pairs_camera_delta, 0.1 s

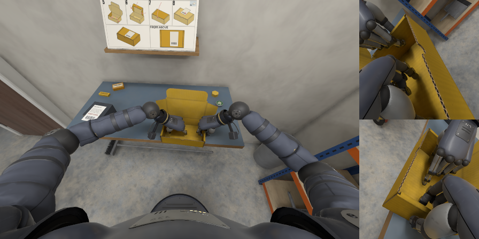R 126 80 633, 1 60 80, -98 -14 11, 0, tips 16 38 123, 17 59 122, 6 47 61, -10 43 56, -22 42 51. L -13 74 662, 2 47 88, -100 -7 6, 49, tips 12 -4 124, 14 -92 126, 6 -44 73, -10 -40 65, -22 -39 59. Base. Head 0 52. Camera 1433, 0 -62 -78

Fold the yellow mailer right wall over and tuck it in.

R: position x=+3 y=+8 z=+10 rotation rx=-1.1 ry=+0.0 rz=+0.2 thumb thumb_x=+1 thumb_y=+18 thumb_z=-7 index index_x=+0 index_y=-2 index_z=-1 middle middle_x=+0 middle_y=-2 middle_z=+1 ring ring_x=+0 ring_y=+0 ring_z=+0 little little_x=+0 little_y=+0 little_z=+0 | L: position x=-2 y=+6 z=+9 rotation rx=-0.9 ry=+0.1 rz=+0.1 grip=+5 thumb thumb_x=+3 thumb_y=+3 thumb_z=+0 index index_x=+1 index_y=-2 index_z=+0 middle middle_x=+0 middle_y=+0 middle_z=+0 ring ring_x=+0 ring_y=+0 ring_z=+0 little little_x=+0 little_y=+0 little_z=-1 | base forward=+0 left=+0 turn_left=+0.0 | head pan=+0.1 tilt=+0.0
